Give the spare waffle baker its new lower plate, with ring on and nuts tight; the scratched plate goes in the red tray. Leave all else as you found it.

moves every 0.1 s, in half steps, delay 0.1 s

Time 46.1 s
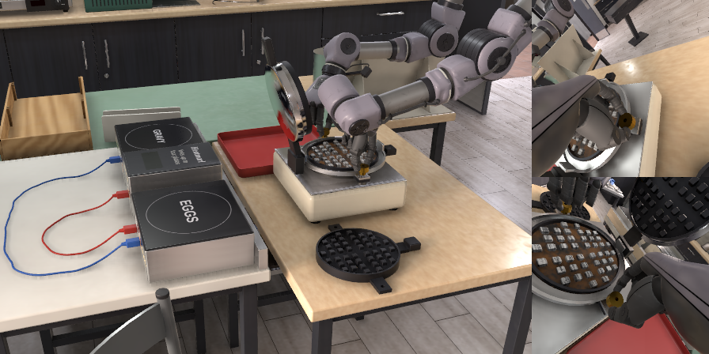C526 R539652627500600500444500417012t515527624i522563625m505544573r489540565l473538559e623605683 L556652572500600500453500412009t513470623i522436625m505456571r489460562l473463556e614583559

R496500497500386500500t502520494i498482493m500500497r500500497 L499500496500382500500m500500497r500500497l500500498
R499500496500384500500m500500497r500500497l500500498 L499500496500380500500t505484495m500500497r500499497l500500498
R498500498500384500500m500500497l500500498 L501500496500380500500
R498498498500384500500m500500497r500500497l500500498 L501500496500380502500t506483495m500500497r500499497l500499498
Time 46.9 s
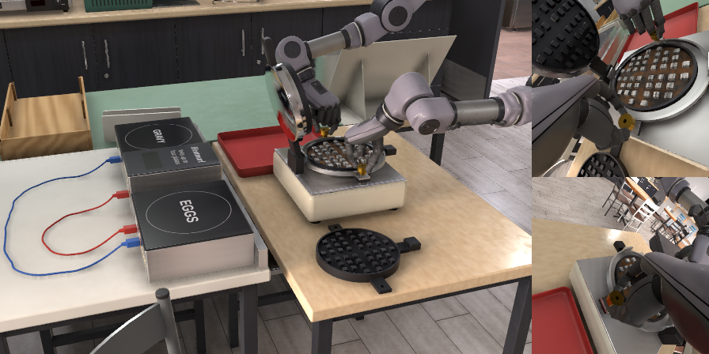C526 R539652626499600499585500448010t514529624i522563625m505544566r489540559l473538553e585584671 L556651570501600500593499463009t513470623i522436625m505456564r488458556l473461552e655604563

R498494498502470500500 L498494502500468502500t506483495m500499499r500499500l500499499
Rm500501498r500501499l500501499
hold
Rt503514496i499486495m500501499 L497496504t505487496i499513496
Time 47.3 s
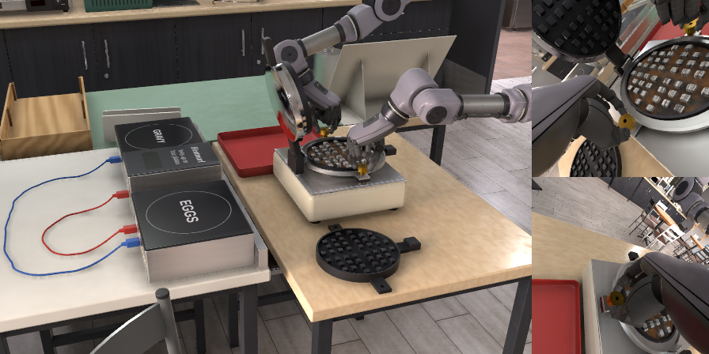C526 R540652626500600500595500468010t514529624i522563625m505545563r488542557l472539552e579576666 L557651570501600500599499485009t513470624i522436625m505455563r488457556l472460551e660606568

Rt501505499i500495499m500499501 L495500503t502495499i500504499
R496498497500508500500t500499500i500501500r500499500l500499501 L496502501500510500500t500501500i500499500
R496500499500546500500 L495504503500550500500
R496502501500588500500t500499500i500501500 L495504503500590500500i500499500
R497504505500610500500 L496502501500612500500t500499500i500498500
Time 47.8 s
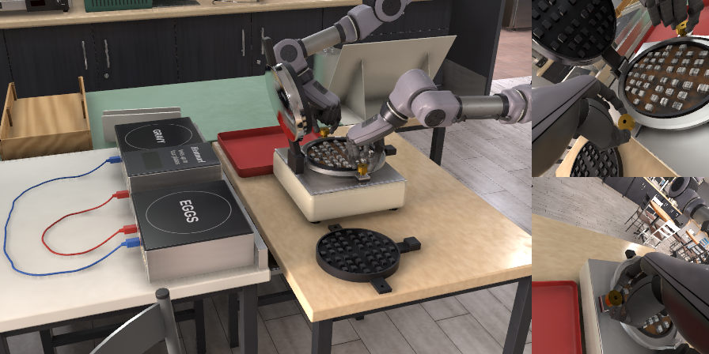C526 R539651626500600500590500456012t514528624i522565625m505544564r488541556l473539552e581579667 L556652570501600500596499471012t513473624i522436625m505455563r488457556l472460551e658605566

R497502504500614500500t500498500i500501500 L495498503502618500500t500500499
R497500504498616500500t500498500 L495498503502620500500
R501500504498614502500 L497498504502618500500
R501502506500616502500m500500502r500500502l500500501 L499498504502620500500t500502500m500501503r500501502l500501502
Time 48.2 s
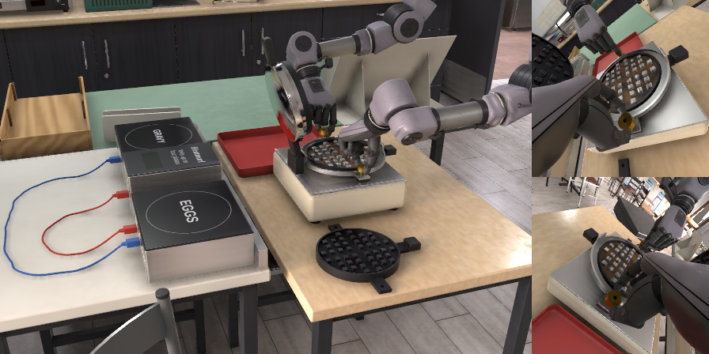C526 R538652626500600501521500402015t514526624i522566625m505544564r488541556l473539552e604598681 L556652570500600499534500406013t513473623i522434625m505455563r488457556l472460551e635597557

R501502504500614502500t501502500i500499500m500500511r500499510l500499507 L499498504500618498500t502501501m500501512r500503510l501502509
R501502504498616502500t501505500i499496500 L501498504498620498500t502498501i500498500m500501511
R503500505498610502500 L503498505498614498500
R502500502500570502500t501504499i500497499m500500502r500500502 L504498503500572498500t501496501i500498501
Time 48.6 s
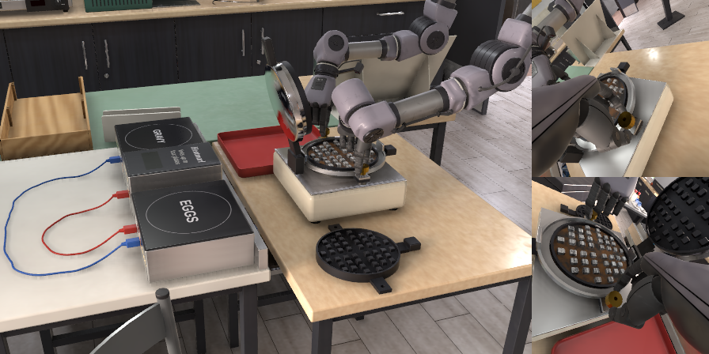C526 R538652627500600501452501412013t514526624i522565625m505543572r489540564l473538558e619604684 L556652571499600500462500407014t514474624i522433625m505457572r489460564l473463558e619587558

R500500500500518502500t502510498i499491497m500500497r500501498l500500498 L500498500500520498500t501497500i500503500
R498500498500458500500t503517495i499484494r500500497 L498500498498458500500t501490497i499511497m500500497r500500498l500500498
R498500498502412500500t504519494i499484494m500500497r500500497 L498500498498410500500t502483494i499518494r500500497
R499500496500390500500t503520494i499482494m500500497r500500497l500500498 L501502496500384498500t502485495i499515495m500500497l500500497
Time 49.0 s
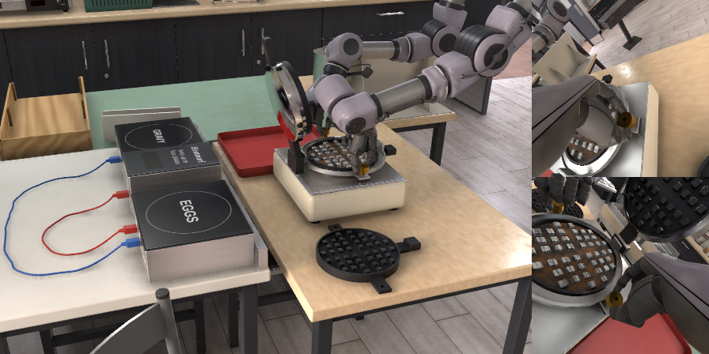C526 R538652627500600500436500423010t514528624i522563625m505544572r489540564l473538558e623605683 L556652571500600500445500417010t515470624i522434625m505456574r489460566l473462559e614583559

R501500496500386500500m500500497r500500497l500500498 L499500496500382500500t504484495i499515495m500500497r500500497
R500500498500384500500m500500497r500500497l500500498 L500500498500380500500m500500497r500500497l500500498
R500500498500384498500m500500497r500500497l500500498 L500500498500380502500t505483495i499516495m500500497l500500498
R500500498500384498500t504518495i499484494m500500497l500500498 L502498498502380502500m500500497r500500497l500500498
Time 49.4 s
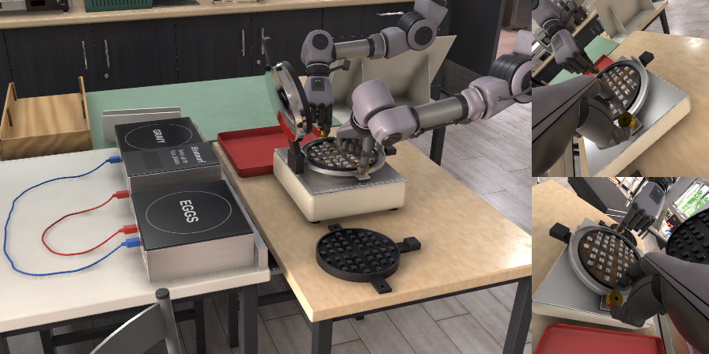C526 R538652627499600500511500401009t513529624i522563625m505544568r489540561l473538555e605598681 L556652570501600499524499403008t513469624i522436624m505456569r489460562l473462556e635596557

R502498498500384498500t504516495i499485494m500500497r500501497l500501498 L502496500502380502500
R502496498500384500500t503515496m500500497l500501498 L502496500500380502500m500500497r500499497l500499498
R502494498502394500500t502514496i499486495l500501498 L500496500500390502500
R502494500502430498500t502515496i499485495m500501498r500501499l500501498 L500494502502428502500t505481494m500500497r500499498l500499498
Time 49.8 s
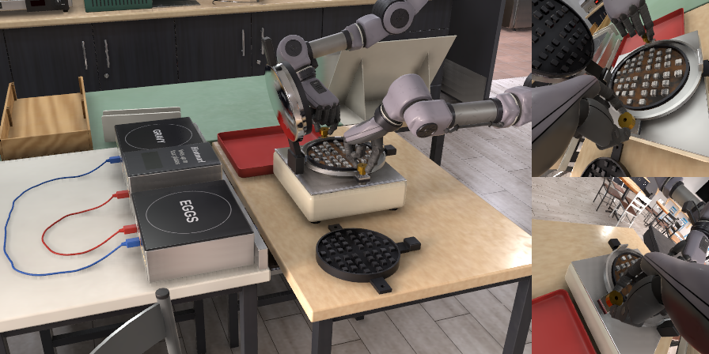C526 R539652626499600499580500440009t514529624i522563625m505544565r488541557l473538553e585584671 L556652570501600500589499454009t513470624i522436625m505456566r489460558l473462554e655604563

R500496500502470498500t503517495i499483494 L498496502501470504500
Rr500501499l500501499 L496496501500494502500
Rt503514496i499486495r500501499 Lt505482494m500499499r500498499l500499499
Rt502508498i499491497 L495498503
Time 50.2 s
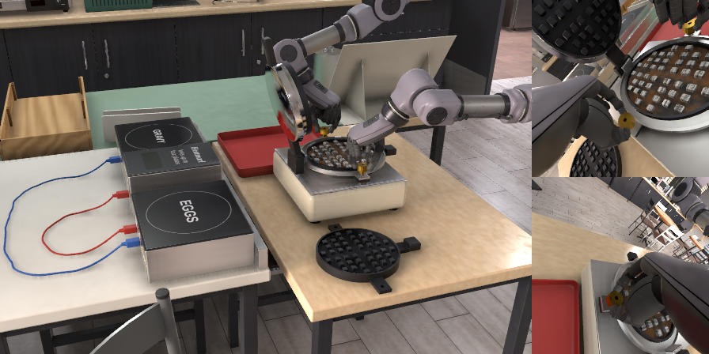C526 R539651626500600500595500468010t514529624i522563625m505545563r488542556l472539551e579576666 L557651569500600500599500485009t513470624i522436625m505456563r488459557l473461552e660606568

R500496502t502506499i499493498 L495496503
R500482502 L497482504
R502470502500504500500t502507498 L499468504500506502500
R511474504500516500500t502508498 L511472506500526502500
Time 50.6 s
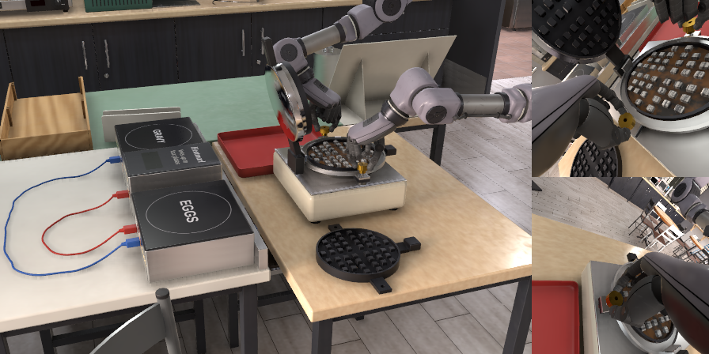C526 R540650626500600500595500468011t514528624i522563625m505545563r488543556l472540551e580577666 L557650570501600500599499485009t513470624i522436625m505455563r488457556l472460552e660606568

R526488511500528500500t502509498i499492498 L527486508500546500500
R540500514500536500500t502511497i499490496 L541498510500562498500
R543502517500540500500t502514497i499487496 L542500513500570498500
R542502517500544498500t502515496i499485495 L542500515500574500500
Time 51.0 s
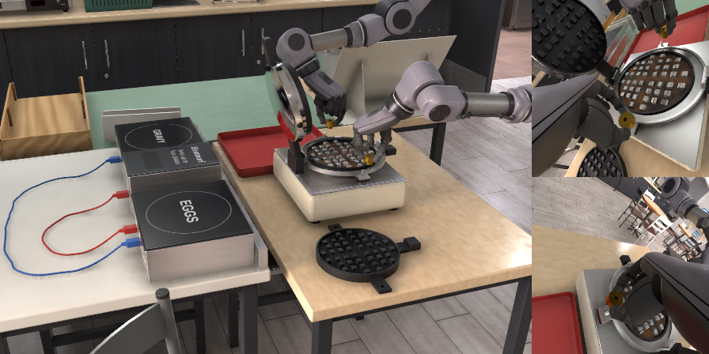C526 R544646628499600500588500452011t514529624i522563625m505545563r488543556l472540551e590588671 L562646571500600500590500457009t514469624i522436625m505455563r488457556l472460552e661605563

R542502517500544498500t503518495i499484494 L542502515502574500500
R542510517500542500500t503519494i498482493 L542510513502572500500
R540518516500540500500t504517495i499483494 L540516512500568498500
R536530515500536500500i499484494 L536528511500562498500
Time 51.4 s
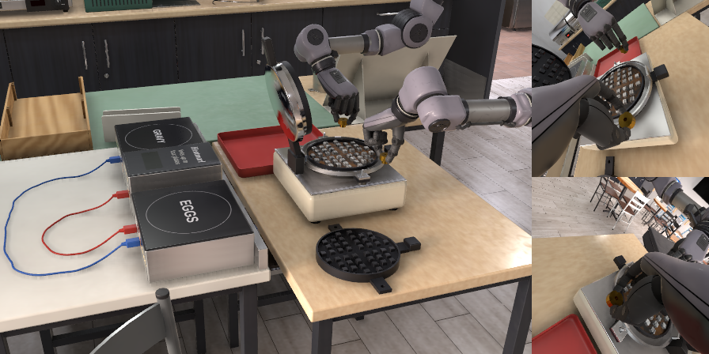C526 R553647631500600500569501427010t513529624i522563625m505545563r488543556l472540551e604598679 L570647574499600500556500417009t514469624i522436625m505455563r488457556l472460552e660604560

R532538515498532500500t504516495 L532538513500556498500
R525536509498524500500i499485494 L525536509500542500500
R517530507500520500500 L517528506500532500500
R507516504 L510516502500518498500
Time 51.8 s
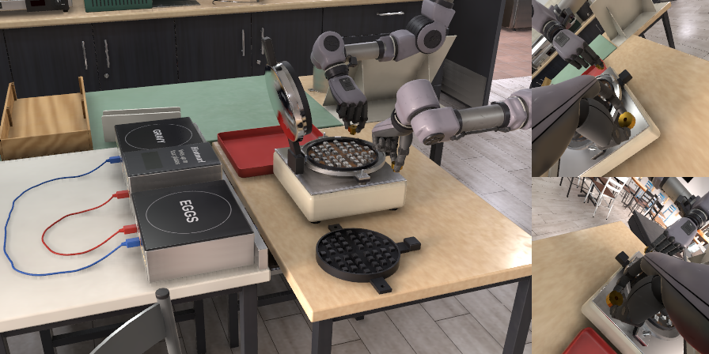C526 R560654634500600500550500413010t514529624i522563625m505545563r488543556l472540551e615603685 L577654577500600500520500402009t514469624i522436625m505455563r488457556l472460552e656604561

Rt504517495i499483494
Rt504518494i499482493
hold
hold
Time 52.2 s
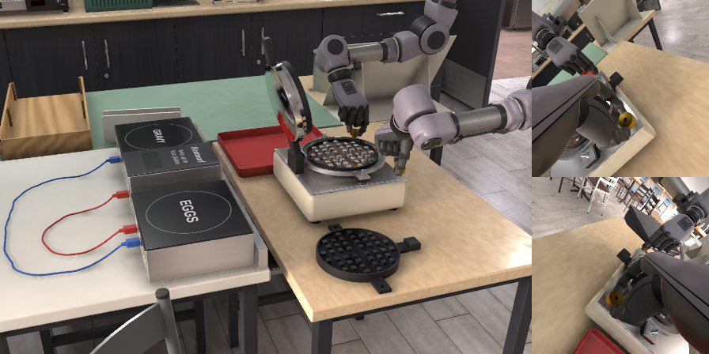C526 R561656634500600500546500411010t514530624i522563625m505545563r488543556l472540551e617603686 L579656577500600500512500401009t514469624i522436625m505455563r488457556l472460552e655604561

R502504500 L498504502
R502508498 L498508502
R502510498 L498510500
R500510498t503514496i499486495 L498510500t504486496i499512496l500499499
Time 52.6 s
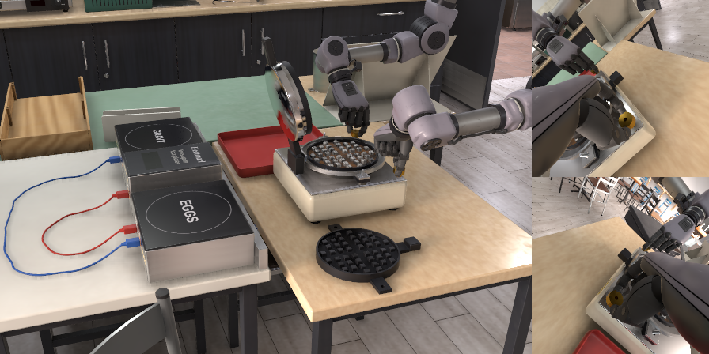C526 R561657634500600500546500411009t514530624i522563625m505545563r488543556l472540551e618603686 L578657577501600500512500401009t514469624i522436625m505455563r488457556l472460552e655604561

R500506500t501505499i500495499 L498506500t502495499i500504499l500500499
Rt500499500i500501500 Lt500501500i500499500l500501500
Ll500501501
Rt500499500i500501500 Lt499501500
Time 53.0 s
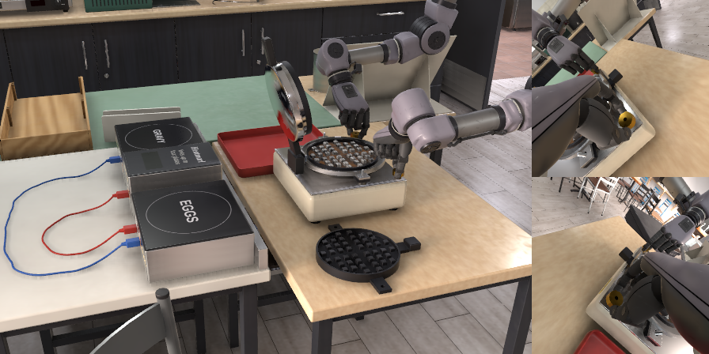C526 R561658634500600500546500411011t514529624i522564625m505545563r488543556l472540551e618603685 L578658577501600500512500401011t514470624i522435625m505455563r488457556l472460551e654604561

Li500499500
Rt500497500i500503500 Lt500503500i500497500
Rt501493500i501507500m500499503r500499503l500499502 Lt501508500i501493500m500501503r500501503l500500502
Ri501507500m500499507r500499505l500498505 Lt501507500m500501506r500501505l500501504
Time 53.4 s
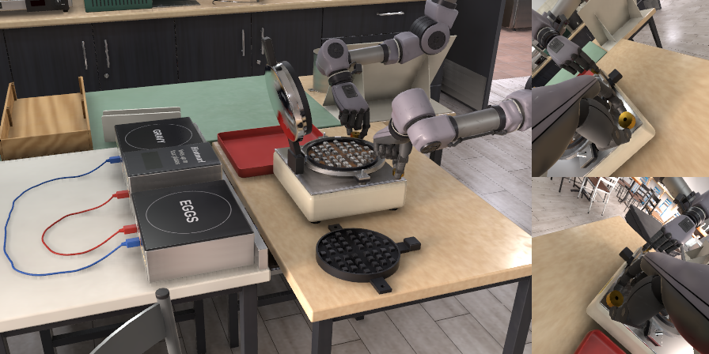C526 R561658634500600500546500411015t513526624i522566625m505545563r488543556l472540551e618603686 L578658577501600500512500401014t514473624i522432625m505455563r488457556l472461552e654604561

Rm500498507r500499506l501498506 Li500497500r500501505l500501505
Ri500501500m500500506r500499506l500499505 Lm500500506r500501505l500501505
Rt501500500m500500505r500499505l500500504 Lm500500506r500501505l500501504
Rr500499504 Lm500500505r500501504
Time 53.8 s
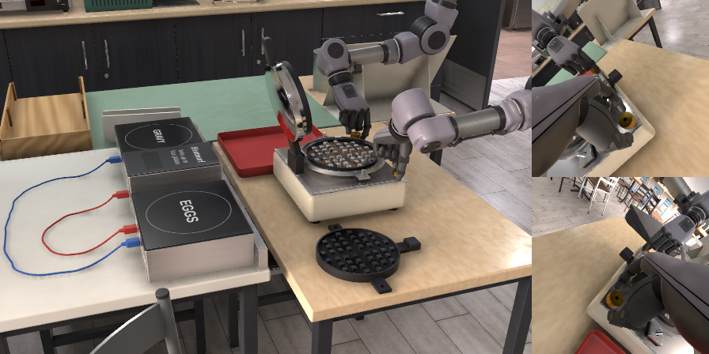C526 R561658634500600500546500411022t514521624i523572625m505543571r489541563l473538557e618603686 L578658577501600500512500401022t515479624i523428625m505456570r488459562l473462558e654604561

Lr500501503
hold
Lm500500501
Rm500500501
R500498500 L500496500
R500482500 L500482500
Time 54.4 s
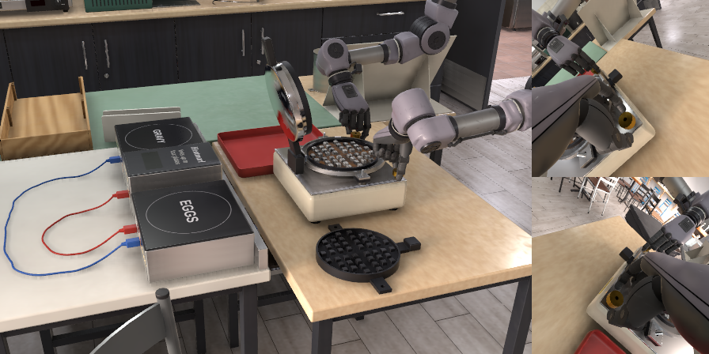C526 R561658634500600500546500411022t515521624i523572625m505543574r489540566l473538559e618603686 L578658577501600500512500401022t515479624i523428625m505457574r489460566l473463559e654604561

R498462500500502500500t500499500i500501500 L500462500
R493440496496504499500 L496444499504496501500
R481434492490506498500t500498500i500502500 L490436498510490500500t500501500
R461452482482512496500 L481456494521480498500
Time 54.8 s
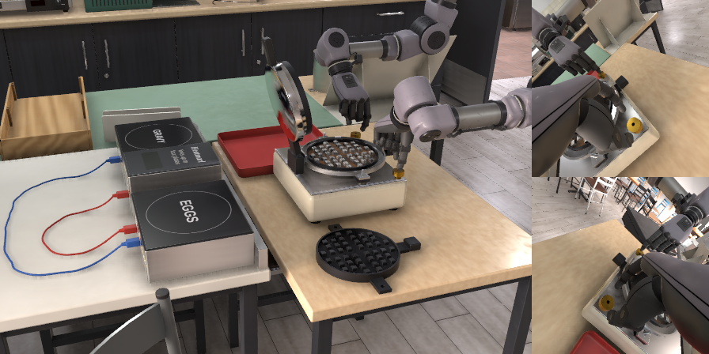C526 R560649634500600498545498411023t515520624i523573625m505543575r489540566l473538559e618603686 L578649577500600502514502401022t515479624i523428625m505456574r489460566l473463559e655604561

R444482474474518497500t500498500i500502500 L471482492531472496500i500499500
R435498470470522496500 L469500494538468495500
R435502470468524496500t500498500i500502500 L471504494540468496500
R433502470468524496500 L469504494540466496500
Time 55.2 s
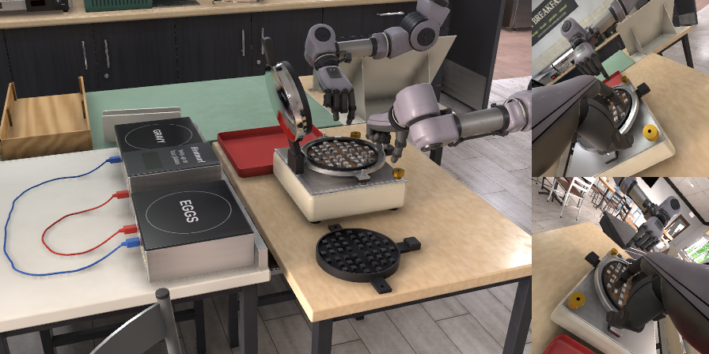C526 R549645628502598480533481407026t515518624i523575625m505543575r489540566l473538559e610601687 L572645577500597524534523409023t514480624i523427625m505456574r489460566l473463559e653602556

R435504470468524496500t500498500i500502500 L469504494537466497500
R438502471470522498500t500498500 L472504496535468497500
R446504475474520499500i500502500 L476504497531472498500
R459504479480514500500i500501500 L482504498523478498500
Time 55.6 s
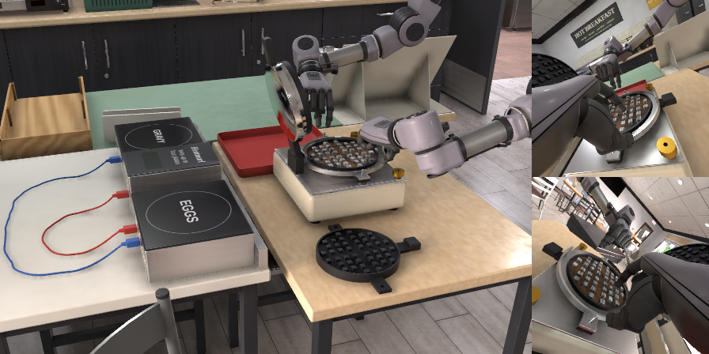C526 R536645621500591459517460410029t515516624i523577625m505543575r489540566l473538559e602597685 L566645577495587549554544428023t514480624i523427625m505456574r489460566l473463559e652602554

R472502486486510499500 L488502498515484499500
R485500493494506501500 L494502499508492500500
hold
hold
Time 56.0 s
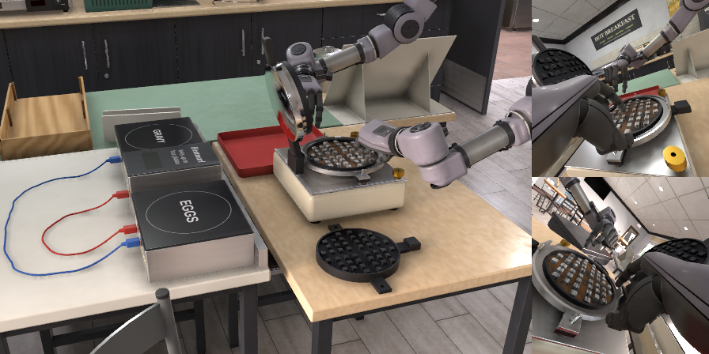C526 R530645618498588452511452413030t515516624i523577625m505543575r489540566l473538559e598595683 L563646576490582557560550438023t514480624i523427625m505456574r489460566l473463559e652602555

R502502500
hold
hold
R500514500 L502514500
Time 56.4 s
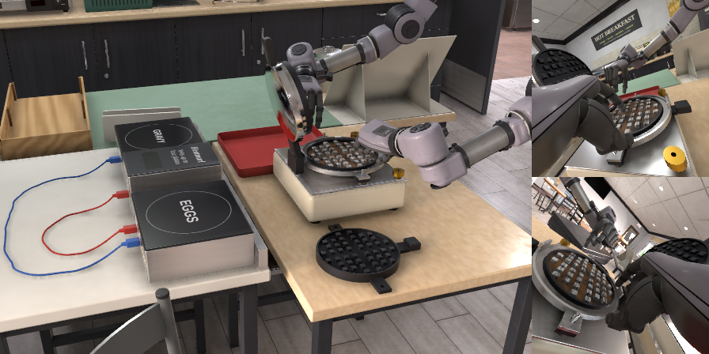C526 R530645618497588452511453413030t515516624i523577625m505543575r489540566l473538559e598595683 L563646576490582556560550438023t514480624i523427625m505456574r489460566l473463559e652602555

R500530498 L502528502
R503536495 L499536506
R504532491 L494532509
R507520485 L489520512
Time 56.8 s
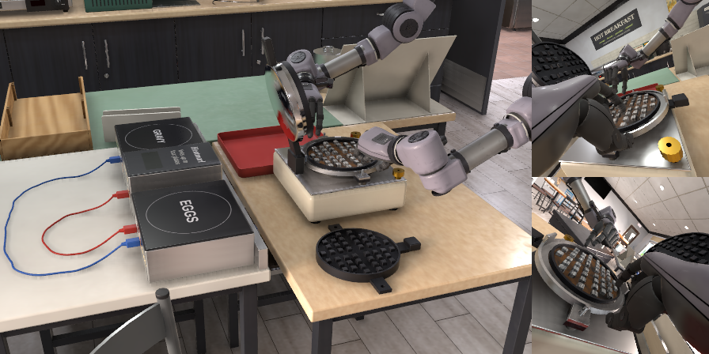C526 R531651618497588452511453413030t515516624i523577625m505543575r489540566l473538559e596594681 L563651577490582557560550438023t514480624i523427625m505456574r489460566l473463559e651602556

R512508482 L487508516
R514502480 L486502518
R511500484 L489500516
R509500487498500500500 L492498511
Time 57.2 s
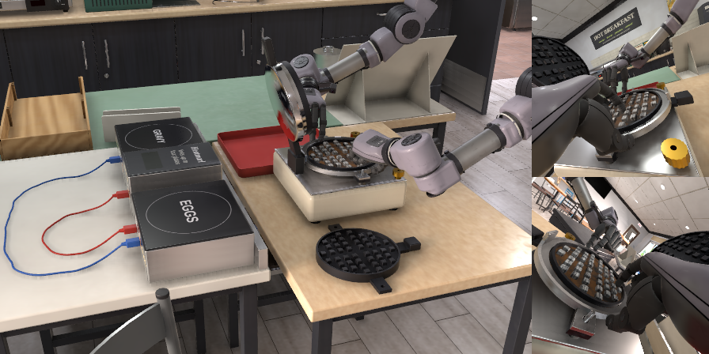C526 R533652614497588452511453413034t513511624i523577625m505543575r489540566l473538559e598595679 L560653580490582556560550438028t515485624i523427625m505456574r489460566l473463559e647601558

Lt501495500
R505496495t504507501 L497494505t500493500
R505486497t505509501 L499484506t500492500
R505472497t505511501 L499472504t500490500
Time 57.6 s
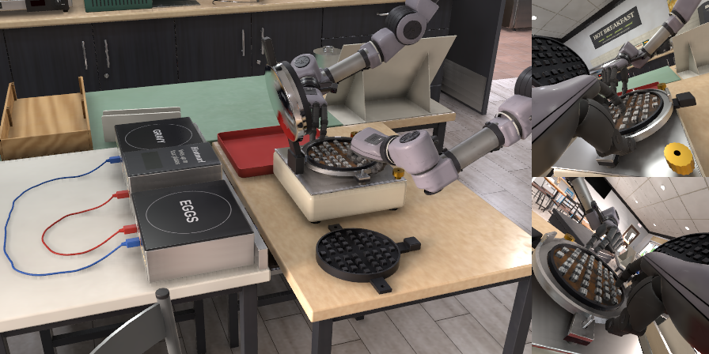C526 R533651614497588452512453413038t512508624i523577625m505543575r489540566l473538559e599595679 L560652581491582556560549437031t514488625i523427625m505456574r489460566l473463559e648602558

R502462498t505513500 L500462502t501487500
R500462498t506514499 L500460500t502485499
R500468498t506514499 L500466500t502484499
R502480498t506514499 L498478502t502484498
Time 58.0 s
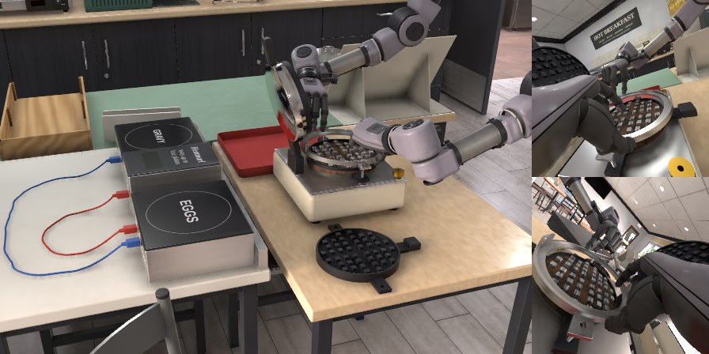C526 R533645614497588452512453413035t514511625i523577625m505543575r489540566l473538559e601596680 L561645580491582556560549437030t514486625i523427625m505456574r489460566l473463559e650602557

Rt505514499 Lt502484498
Rt505515499 Lt502483498
hold
Rt506516498 Lt502483497
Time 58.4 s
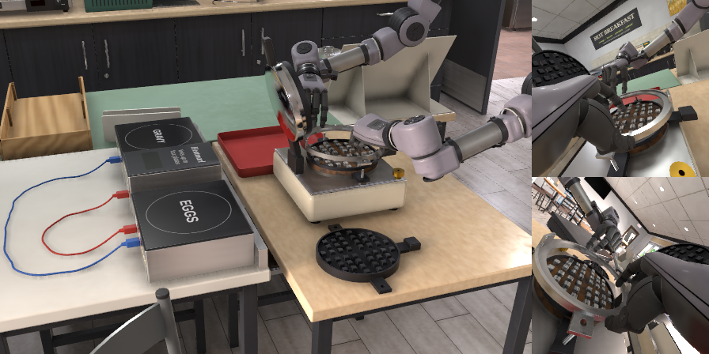C526 R533643614497588452512453413034t514512625i523577625m505543575r489540566l473538559e601596681 L561644580491582556560549437027t515484625i523427625m505456574r489460566l473463559e651602557

Lt502483497
Rt506517498 Lt502482497
Rt506517498
Rt506517498 Lt502482497
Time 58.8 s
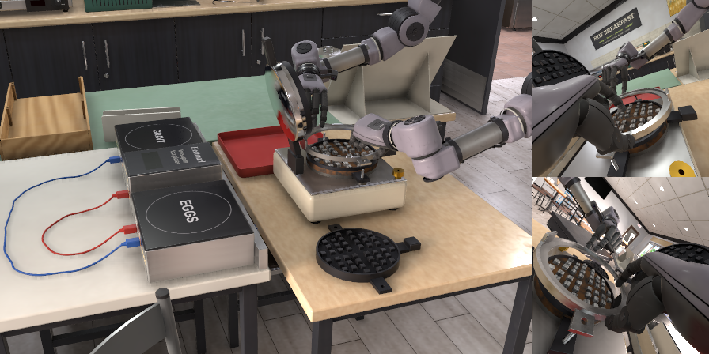C526 R533643615497588452512453413033t514513624i523577625m505543575r489540566l473538559e601596681 L561644580491582556560549437026t515483625i523427625m505456574r489460566l473463559e651602557

Rt506518498
hold
Rt507518498 Lt502481496
R507500495t507519498 L498496508
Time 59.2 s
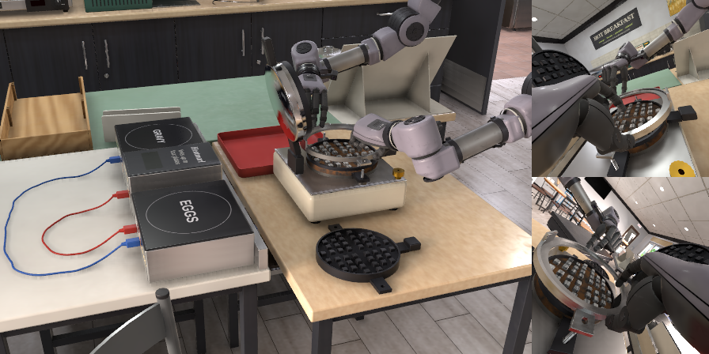C526 R533643615497588452512453413032t514513624i523577625m505543575r489540566l473538559e601596681 L561644580491582556560549437026t515483625i523427625m505456574r489460566l473463559e651602557

R524500505498502498500 L513496517502502500500
R545500517 L531498529
R571502535498504498500t507520497 L556500544502504502500t501482497
R587502544498506498500 L572498555502504502500
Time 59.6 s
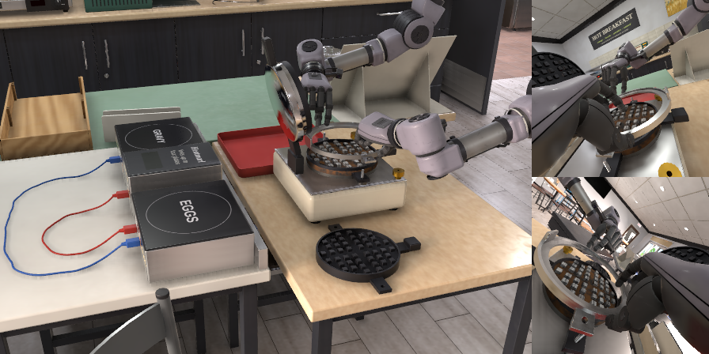C526 R538643618496588452511453412032t514514624i523577625m505543575r489540566l473538559e605599683 L566644583492583556560549436024t515481624i523427625m505456574r489460566l473463559e654603558

R596502550496506497500 L580498559504506501500
R598500552496506497500 L579498561504506501500
R599500555496506497500t508520497 L581496561504506501500t502481496
R599500553496506497500 L581498561502506500500t502480496
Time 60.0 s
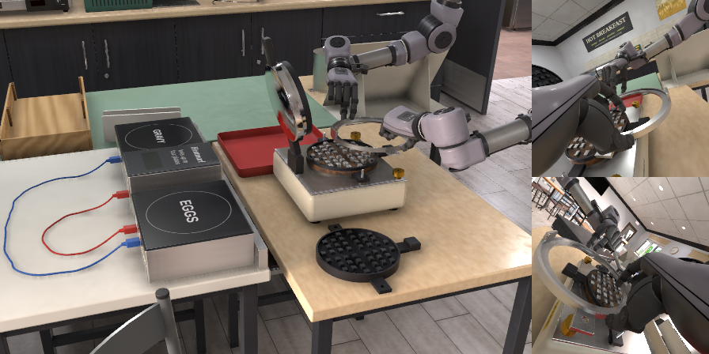C526 R556643630494588453507453412031t514514624i523577625m505543575r489540566l473538559e625605695 L583644594494583556557549434025t514482624i523427625m505456574r489460566l473463559e670606564

R600500551496506497500 L581498561502506500500
R599500553496506497500 L583496562504506503500t503480496
R599500555496506497500 L583496562504506503500
R596506550496506497500 L578502559504506501500t503479496
